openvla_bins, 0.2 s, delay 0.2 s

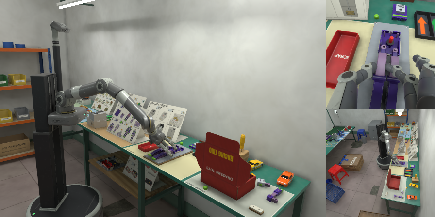R -1 277 1756, 37 68 64, 75 19 -64, 20, tips 0 -21 175, 30 94 176, 0 22 178, -30 94 176. Base. Camera 1558, 3 -97 -24

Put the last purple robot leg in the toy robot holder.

128 128 128 128 128 128 34 128 118 131 128 128 128 128 145 134 128 128 128 128 128 128
